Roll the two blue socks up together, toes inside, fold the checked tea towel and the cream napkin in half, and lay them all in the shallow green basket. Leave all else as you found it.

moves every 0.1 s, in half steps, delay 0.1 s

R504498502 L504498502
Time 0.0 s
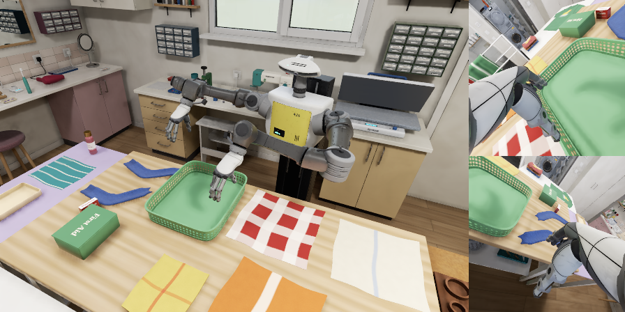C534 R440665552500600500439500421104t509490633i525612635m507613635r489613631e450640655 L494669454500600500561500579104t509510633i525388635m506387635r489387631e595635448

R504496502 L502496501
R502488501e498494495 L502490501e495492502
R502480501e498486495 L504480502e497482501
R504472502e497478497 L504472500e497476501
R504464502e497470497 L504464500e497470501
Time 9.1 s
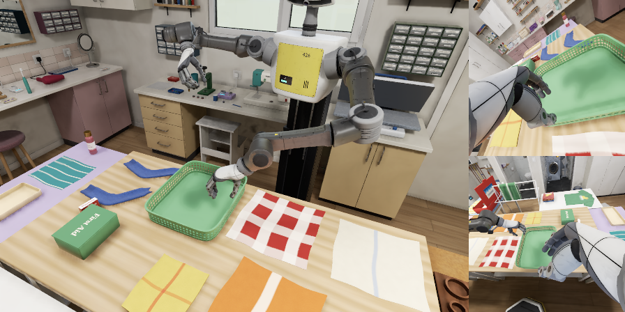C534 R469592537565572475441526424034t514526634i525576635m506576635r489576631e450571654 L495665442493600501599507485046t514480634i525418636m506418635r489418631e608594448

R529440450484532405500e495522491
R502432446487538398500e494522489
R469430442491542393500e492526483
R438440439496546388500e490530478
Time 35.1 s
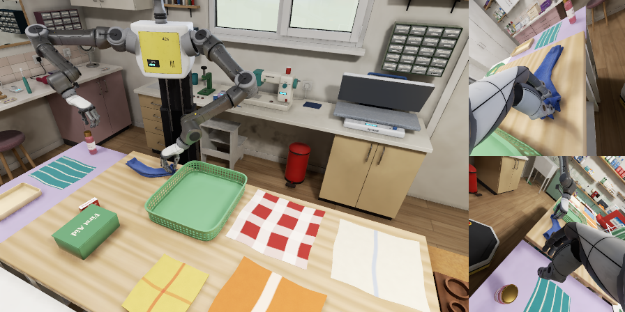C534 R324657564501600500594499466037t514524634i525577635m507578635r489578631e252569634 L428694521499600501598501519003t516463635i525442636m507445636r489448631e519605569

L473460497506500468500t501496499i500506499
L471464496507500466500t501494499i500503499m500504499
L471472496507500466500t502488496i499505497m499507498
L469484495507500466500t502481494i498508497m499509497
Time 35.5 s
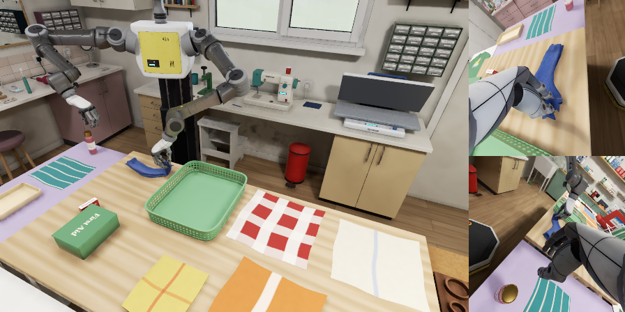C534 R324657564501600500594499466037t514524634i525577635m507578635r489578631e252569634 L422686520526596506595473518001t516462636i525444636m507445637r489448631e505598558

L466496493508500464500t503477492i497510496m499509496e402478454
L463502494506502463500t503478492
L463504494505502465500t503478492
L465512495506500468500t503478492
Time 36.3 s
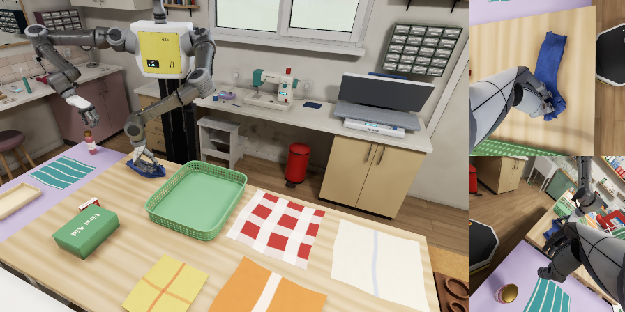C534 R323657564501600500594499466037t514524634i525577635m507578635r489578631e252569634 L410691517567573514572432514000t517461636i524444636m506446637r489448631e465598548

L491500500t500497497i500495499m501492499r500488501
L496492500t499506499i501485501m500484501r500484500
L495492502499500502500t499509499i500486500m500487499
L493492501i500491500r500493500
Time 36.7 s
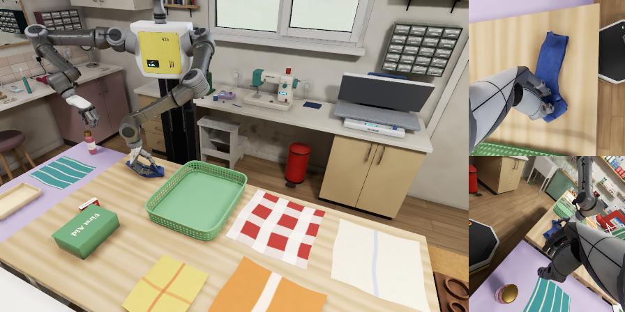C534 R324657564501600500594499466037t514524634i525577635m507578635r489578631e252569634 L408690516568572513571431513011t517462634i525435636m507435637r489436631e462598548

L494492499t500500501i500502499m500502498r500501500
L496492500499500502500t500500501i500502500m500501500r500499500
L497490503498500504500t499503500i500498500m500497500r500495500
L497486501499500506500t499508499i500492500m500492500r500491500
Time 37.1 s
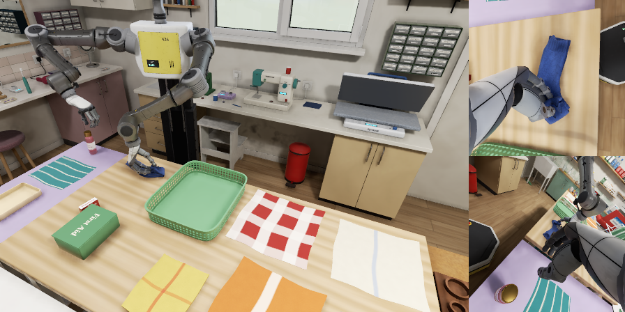C534 R323657564501600500594499466037t514524634i525577635m507578635r489578631e252569634 L406689516567573513572431514018t516466635i525432636m507432635r489432631e461597548

L499482502499500508500t498510499i500490500m500490500r500489500
L501480503498500510500t498510500i500490500m500490500r500490500
L502480501498500510500t499507500i500493500
L501480503499500513500
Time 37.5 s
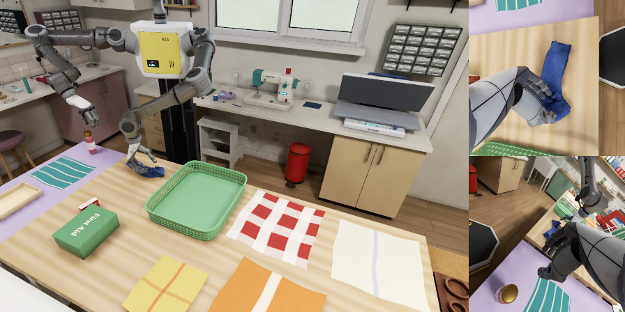C534 R324657564501600500594499466037t514524634i525577635m507578635r489578631e252569634 L405686516563577512576436514041t514478634i525421636m507420635r489420631e465595547

L504478502499500513500
L504478502499500513500
L506478501497498516500e531486499
L512478499496498523500e549488503
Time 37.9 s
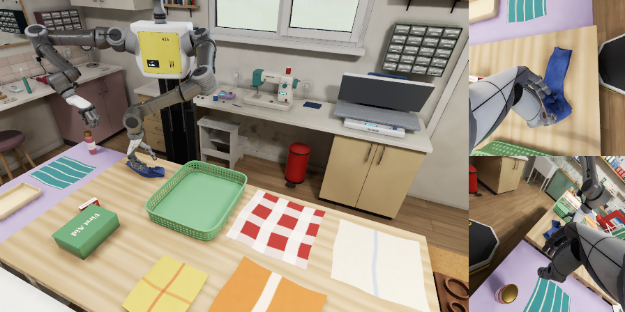C534 R323657564501600500594499466037t514524634i525577635m507578635r489578631e252569634 L405681516553584511582446516045t514480634i525418636m507418635r489418631e474592547

L518478495495500526500e564498509
L527484494495500531500
L532486493495500535500
L535488492495500535500
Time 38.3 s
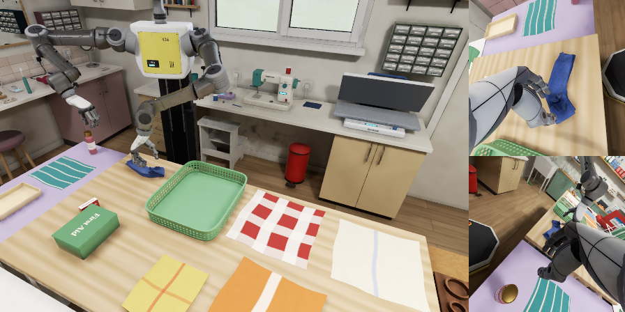C534 R324657564501600500594499466037t514524634i525577635m507578635r489578631e252569634 L408678514536593507591463517045t514480634i525418636m507418635r489418631e486592549

L535488492493500534500
L535490492492500536500
L535490492494500537500
L535492492495500535500
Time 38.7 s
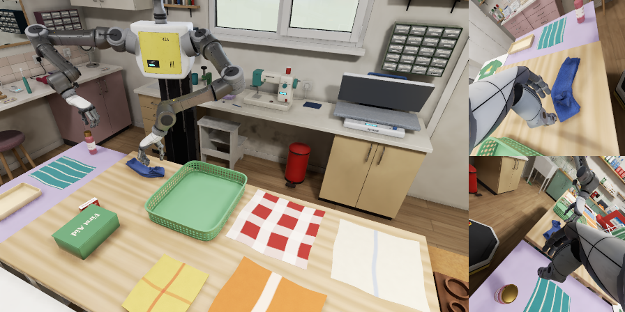C534 R324657564501600500594499466037t514524634i525577635m507578635r489578631e252569634 L414676512510599502598490518045t514480634i525418636m507418635r489418631e503596556

L532492493495500531500
L525494494495500526500
L520496496497500521500
L512498499500498511500
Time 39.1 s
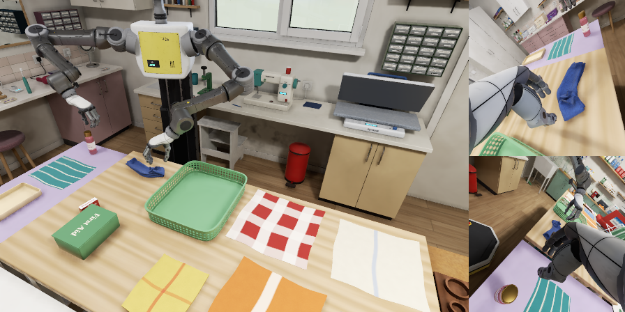C534 R324657564501600500594499466037t514524634i525577635m507578635r489578631e252569634 L419674509487599498597513518045t514480634i525418636m507418635r489418631e516599564

L504498502
hold
hold
L499526522498502510500
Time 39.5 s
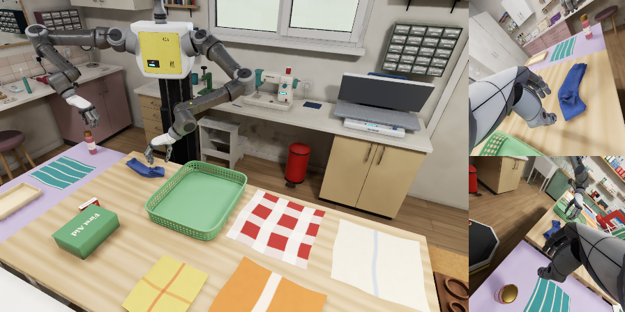C534 R324657564501600500594499466037t514524634i525577635m507578635r489578631e252569634 L420674509486599498597514519045t514480634i525418636m507418635r489418631e517600565

L495556540495504520500e508548526
L495570544495504520500
L496568538495502515500
L498560523498500510500
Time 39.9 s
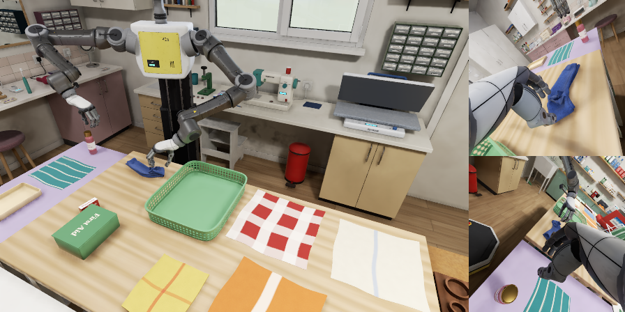C534 R324657564501600500594499466037t514524634i525577635m507578635r489578631e252569634 L418686516474597496595526516045t514480634i525418636m507418635r489418631e518608570

L498548510t500498500i500502500m500502500r500502500
L498528504t501494500i500506500m500505500r500505500
L499508502r500505500
L497502501i500506500m500505500r500505500
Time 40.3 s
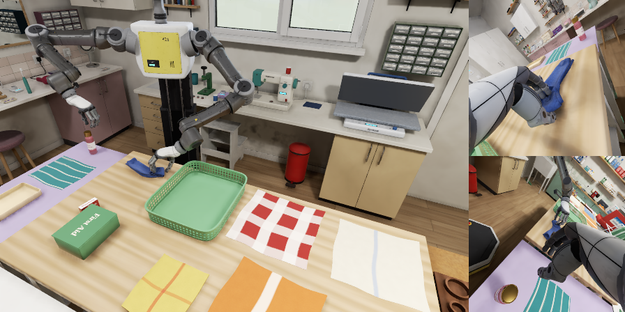C534 R324657564501600500594499466037t514524634i525577635m507578635r489578631e252569634 L417694518471596495594529516038t514476634i525422636m507422635r489421631e517616573

L495502502t500497500i500506500m500505500r500505500
Li500506500m500505500r500505500
L497502503t500497501i500506500m500505500r500505500
L495502502i500506500m500505500r500505500
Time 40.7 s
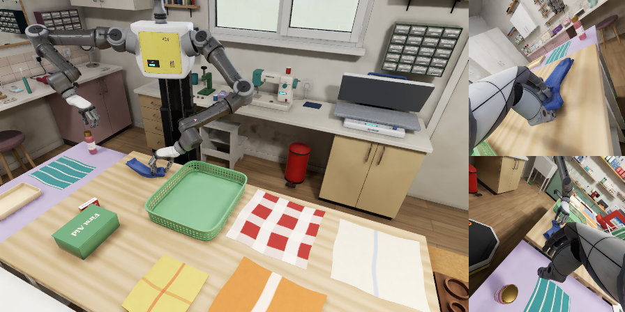C534 R324657564501600500594499466037t514524634i525577635m507578635r489578631e252569634 L417694518471596495594529516027t515472634i525430636m507427635r489428631e516616573

L495502502t501497501i500506500m500505500r500505500
L497504503t501495500i500506500m500505500r500505500
L497504503t501494500i500507500m500506500r500505500
L497504503t501494500i500507500m500506500r500505500
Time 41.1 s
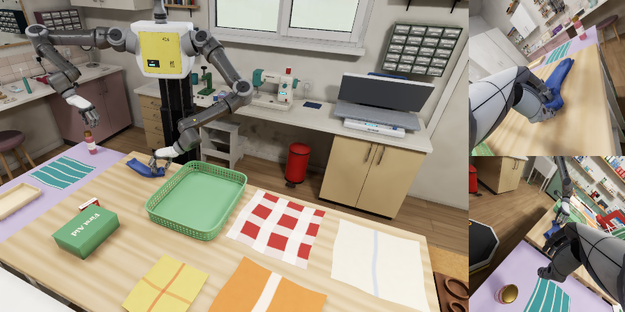C534 R324657564501600500594499466037t514524634i525577635m507578635r489578631e252569634 L416694517471596495594529516018t515468635i525436636m507432636r489433631e515616572

L497502503t501495500i500507500m500506500r500505500
L497504503t501494500i500508499m500507499r500505500
Lt501493499i499509498m500507499r500506500
L499504502t501492499m500507499r500506500
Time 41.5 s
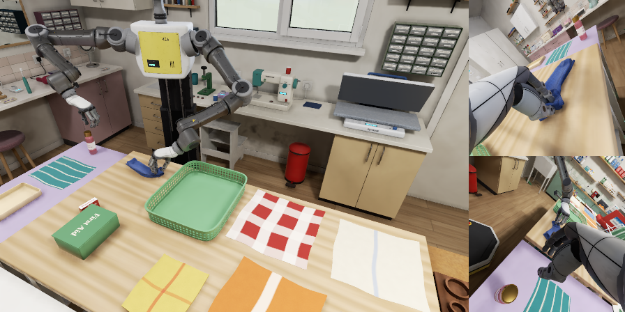C534 R324657564501600500594499466037t514524634i525577635m507578635r489578631e252569634 L414695517471596495594529516008t516464635i526442637m507438636r489439632e514617572

Lt501495499i499504499m500502499r500506500
L499506502t501489497i498507498m499503499r500507500
L498504504501502498500t502482494i497511496m499505497
L494496504500508489500t503478492i497513495m499506497
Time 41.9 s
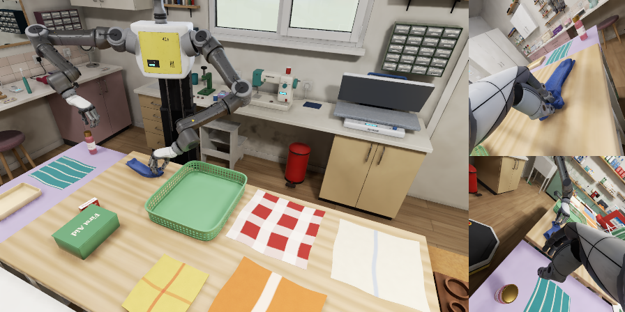C534 R324657564501600500594499466037t514524634i525577635m507578635r489578631e252569634 L414695517471596495594529515004t516463635i525444636m506440635r489448632e514617572

L488488503500516480500t502479493r500501499
L483480503500520476500t502480493m500505498e465458456
L482474505499520473500t502480493
L482470505500522471500t502480493
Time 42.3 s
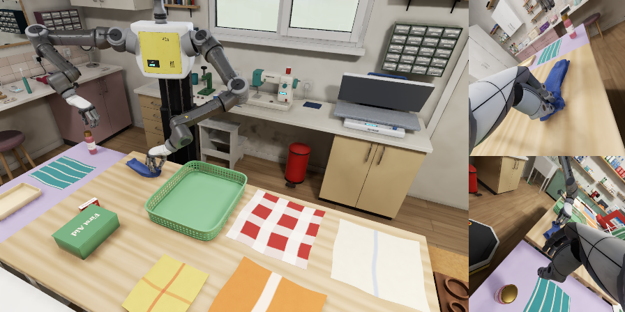C534 R324657563501600500594499466037t514524634i525577635m507578635r489578631e252569634 L411691517487599497599513502002t517461635i527445636m506442635r489449631e508609563

L484470506500522471500t502480493
L482472505499522473500t502480493
L482474505499522473500t502480493m500505498
L481482507497522472500t502480493
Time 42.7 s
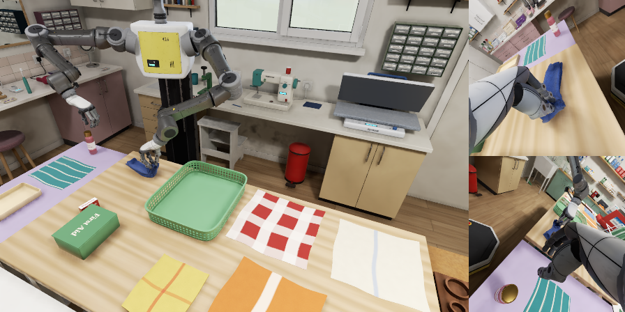C534 R324657564501600500594499466037t514524634i525577635m507578635r489578631e252569634 L408686518507600497599492485001t517461635i527445636m506442635r489449631e498601555

L479488508494522473500t502480493
L479494508492522474500t502480493
L477498507490522474500t502480493
L476502509488522473500t502480493i495513495
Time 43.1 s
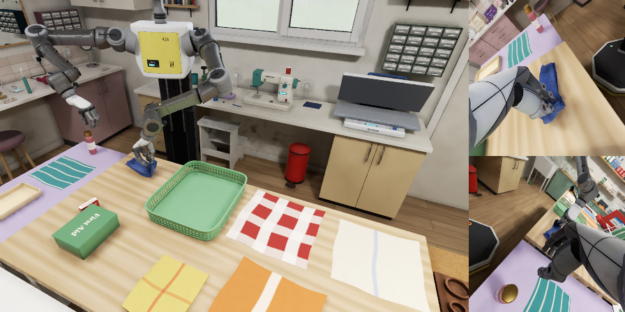C534 R323657564501600500594499466037t514524634i525577635m507578635r489578631e252569634 L404685519524597491593475472001t517461635i527445636m507442635r489449631e489597551

L478502510487522475500t502480493
L478500510489522475500t502480493
L478502510489522475500t502480493e424486488
L477506512489522475500t502480493
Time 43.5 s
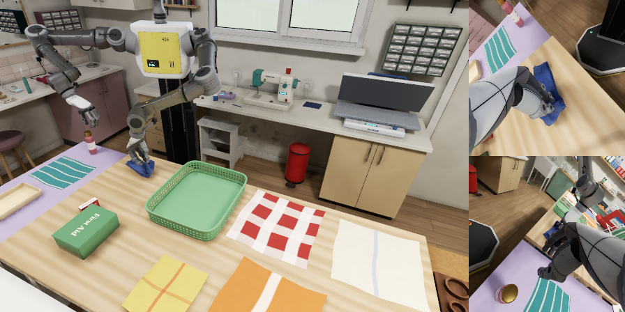C534 R324657564501600500594499466037t514524634i525577635m507578635r489578631e252569634 L399685520541588476578452459001t517461635i525445636m507442635r489449631e471593547

L477506512489522475500t502480493
L478512510487520476500t502480493
L480522511485520480500t502480493
L482520510488516483500t502480493
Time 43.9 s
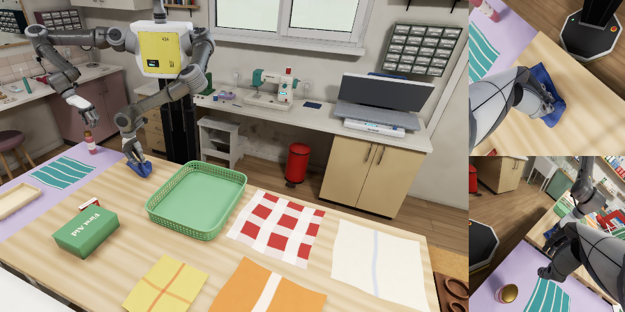C534 R323657564501600500594499466037t514524634i525577635m507578635r489578631e252569634 L395688521550578463563437454001t517461635i525445636m507442635r489449631e460593547

L488514508492512490500t502480493
L494508504494508495500t502480493
Lt502480493
L503498503500500500500t502480493
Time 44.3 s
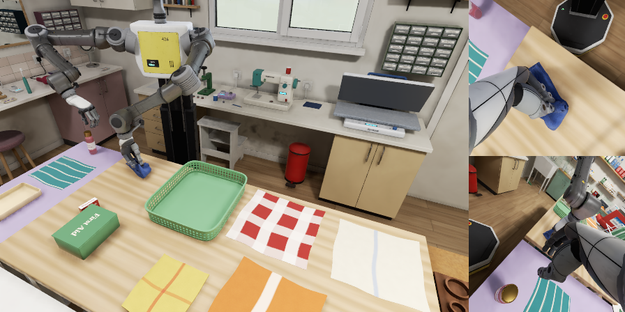C534 R323657564501600500594499466037t514524634i525577635m507578635r489578631e252569634 L392691521553572454554430453001t517461635i525445636m507442635r489449631e452594548

Lt502480493
L501498503t502480493
Lt502480493
Lt502480493
L500496504t501486495i499507497m500500499r500496501
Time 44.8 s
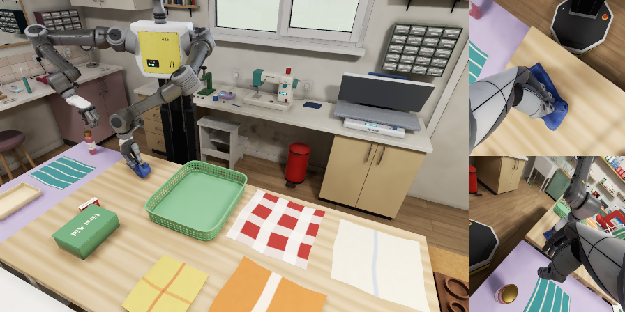C534 R323657564501600500594499466037t514524634i525577635m507578635r489578631e252569634 L392690522553572455554431453001t517461635i525445636m507443635r489449631e452594548

L497494507t500498498i500495499m500494500r500492500
L496494509t499505500i500487501m500490501r500481502
L496494509t499507500i500485500m500490501r500485501
L497492507t499508500i500488498r500491500
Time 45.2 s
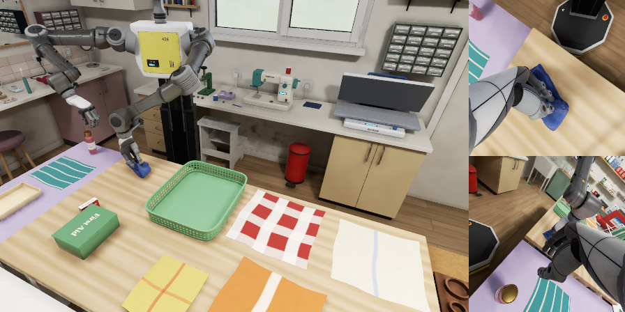C534 R324657564501600500594499466037t514524634i525577635m507578635r489578631e252569634 L391690523553572455554431453006t517461634i525440636m507437635r489440632e451594548

L498492505t499504500i500496499m500498500
L498492505501500503500t500501500i500500499r500500499
L498490505t500501500i500500501m500498500r500498499
L499486506503500503500t499504500i500496500m500495500r500494500
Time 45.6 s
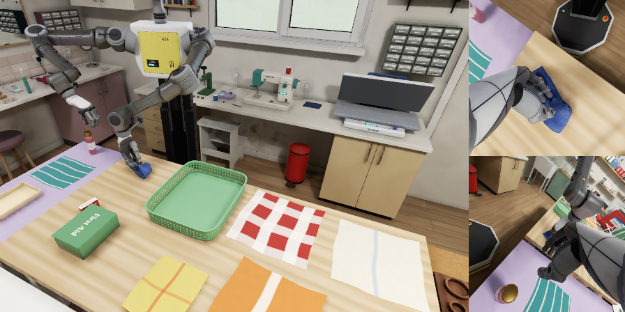C534 R323657564501600500594499466037t514524634i525577635m507578635r489578631e252569634 L390689524552573455555431453022t515468634i525430635m507431635r489431632e451594548

L500484504505500504500t499508500i500492500m500492500r500491500
L501484503506500507500t498510500i500490500m500490500r500490500
L502482501506500507500t498510500i500490500m500490500r500490500
L501482503506500507500
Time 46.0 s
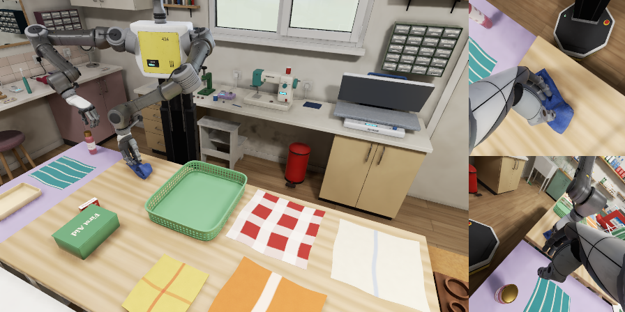C534 R323657564501600500594499466037t514524634i525577635m507578635r489578631e252569634 L389686524549576457557435451036t514475634i525423635m507423635r489422631e453592547

L501482503507500508500
L502480501507498508500
L502480501505498509500
L504482502507498510500
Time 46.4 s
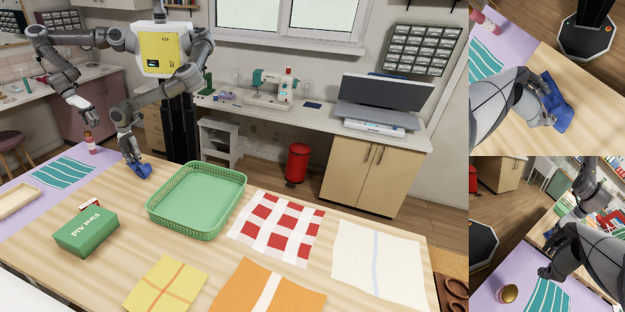C534 R324657564501600500594499466037t514524634i525577635m507578635r489578631e252569634 L389682524545580461561440448049t513482634i525416635m507416635r489416631e457590546

L507482499508494510500
L510482493507488514500
L515484487507482519500e542496499
L521488483507478523500
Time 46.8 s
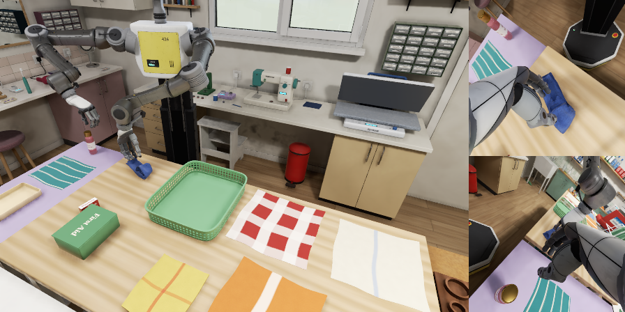C534 R323657564501600500594499466037t514524634i525577635m507578635r489578631e252569634 L389679524540586467568449448049t513482634i525416635m507416635r489416631e463590546

L522492479505476522500
L524492480505474522500
L524492480505472522500
L522494479505472522500
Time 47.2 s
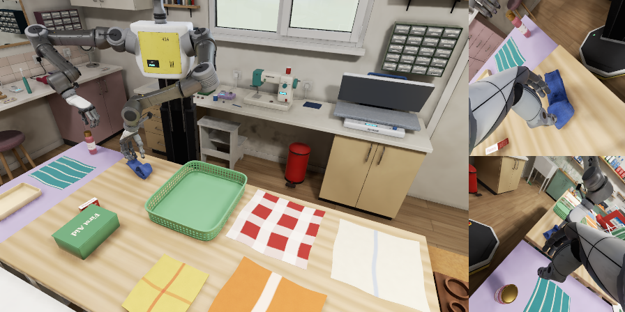C534 R324657564501600500594499466037t514524634i525577635m507578635r489578631e252569634 L394677519528594479586465462049t513482634i525416635m507416635r489416631e478591547

L524494480507474523500
L524494480507474523500
L524494480505472522500
L524494480505472522500
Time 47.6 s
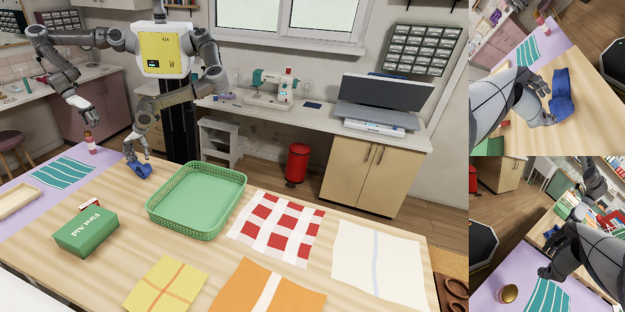C534 R323657564501600500594499466037t514524634i525577635m507578635r489578631e252569634 L397676515517598488595480477049t513482634i525416635m507416635r489416631e487594550

L524494480505474522500
L524494480505474522500
L523496482505474522500
L523496482504474520500
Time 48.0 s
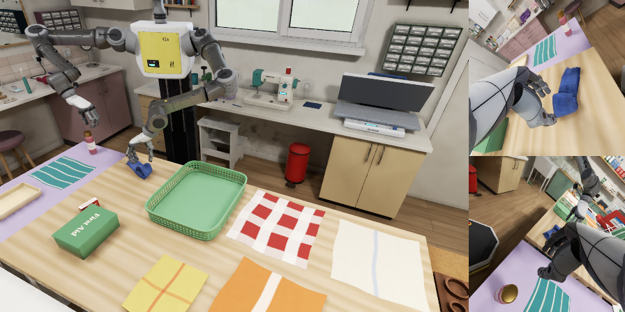C534 R324657564501600500594499466037t514524634i525577635m507578635r489578631e252569634 L401675511503600494600497497049t513482634i525416635m507416635r489416631e497598554

L523494484504476520500e529514518
L518496489503480517500e524510515
L515496491503486512500
L506498496501492507500
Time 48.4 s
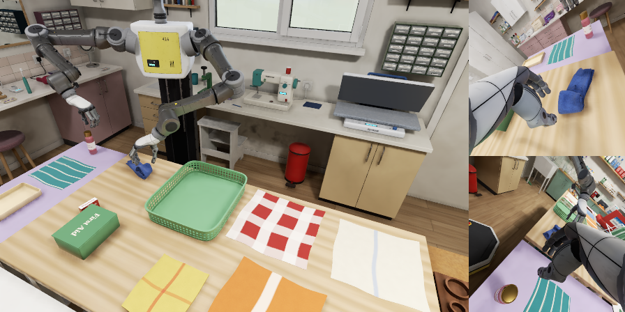C534 R324657564501600500594499466037t514524634i525577635m507578635r489578631e252569634 L405674507489599497598511515049t513482634i525416635m507416635r489416631e504601558

hold
L501498503
hold
L503500503500502500500t501495500i500501500m500502500r500502500
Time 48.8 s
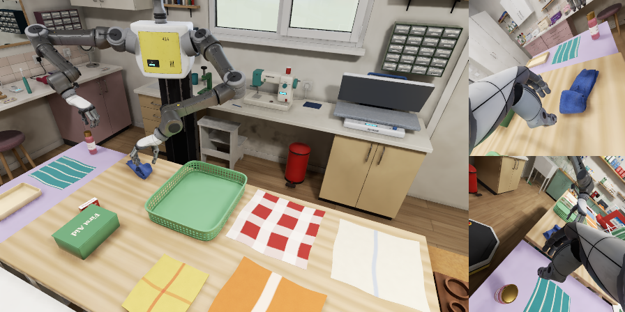C534 R324657564501600500594499466037t514524634i525577635m507578635r489578631e252569634 L406674506486599497597514519049t513482634i525416635m507416635r489416631e506602559

L498504510499512497500t501492500i500505500m500505500r500505500
L491508516498524495500r500505500
L487510518499530493500i500505500m500505500r500505500
L487510518499532493500t500499500i500499500m500501500r500504500
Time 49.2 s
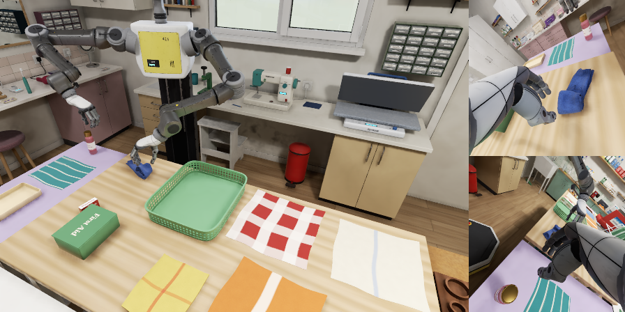C534 R324657564501600500594499466037t514524634i525577635m507578635r489578631e252569634 L405676508488599498599512510039t514475634i525420635m507420635r489420632e503602558

L485508519499534493500t500495499i500502500m500502500
L486508520499534493500t500500499i500501500
L486510522499534493500t500498500i500501500m500501500
L486512520499534493500t500503500i500502500m500501500
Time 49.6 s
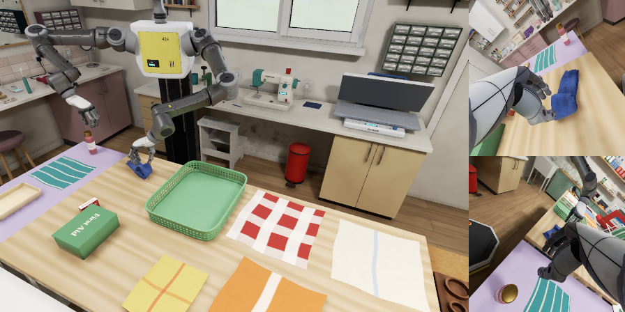C534 R323657564501600500594499466037t514524634i525577635m507578635r489578631e252569634 L401679512493600499598506481033t515472634i525423635m507423635r489424631e494603555

L486510520497534492500
L486510520498534490500e449500486
L486512520500534491500e449498488
L489514519499532493500e450500488
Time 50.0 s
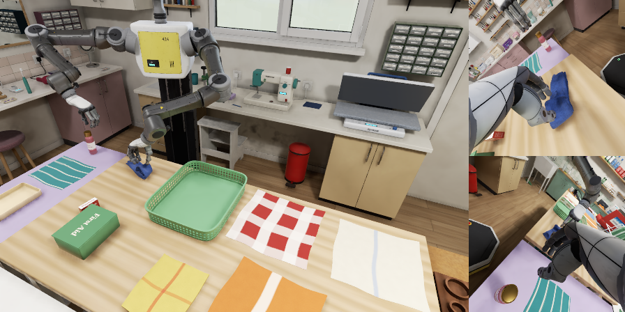C534 R324657564501600500594499466037t514524634i525577635m507578635r489578631e252569634 L398681516498600498591501459034t514474634i525424635m507424635r489424631e487603553

L491526516498524495500
L495540511500516496500
L499544508
L501538503
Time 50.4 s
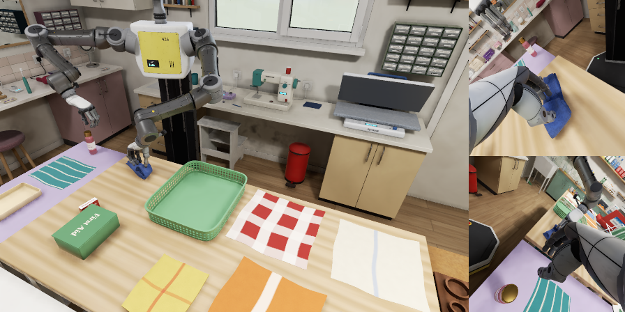C534 R323657564501600500594499466037t514524634i525577635m507578635r489578631e252569634 L396689519502600498581497442034t514475634i525424635m507424635r489424631e477607552

L504522502
L503506503r500501500
Lt500495500i500502500m500502500r500505500
Lt501491498i499505499m500503499
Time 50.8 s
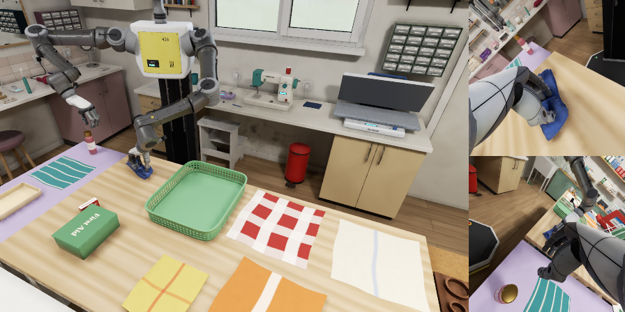C534 R324657564501600500594499466037t514524634i525577635m507578635r489578631e252569634 L396693519503600498581497442034t514475634i525424635m507424635r489424631e476609553

Lt501491498r500504500
Lt500495499m500502500r500503500
Lt499500500
Lt499503501i501499500r500502500
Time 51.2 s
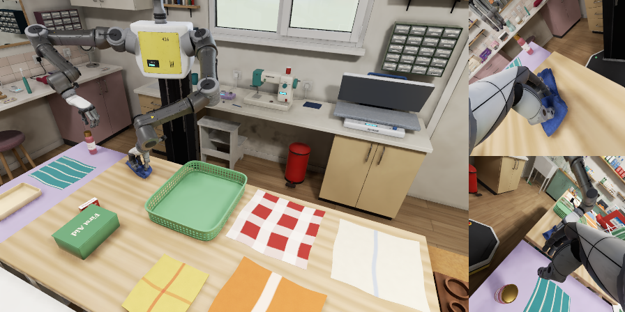C534 R324657564501600500594499466037t514524634i525577635m507578635r489578631e252569634 L396693519503600498582497442023t516468633i524429634m507427635r489430632e476609553

Li501499501r500502500
hold
Lt499502501
Lr500501500
Lt500497500i500502500m500502500
L504498502t501490498i499506499m500504499r500501500
L504498500t501484496i499509498m500506499r500501500
Lt501486496i499508498m500505499r500502500
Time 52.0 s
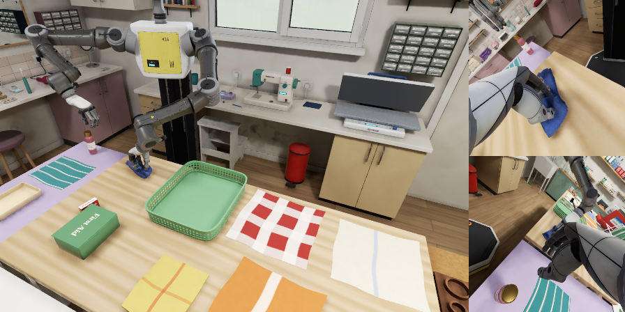C534 R324657564501600500594499466037t514524634i525577635m507578635r489578631e252569634 L396693519503600498582497442017t516465633i524432635m507430635r489433632e476609553

L504498502t500490497i500506498m500504499r500503500
L504498502t499494498i500504499m500503499r500503500
L504498500t499495499i500504499r500503500
Lt499495498i499504499m500502500
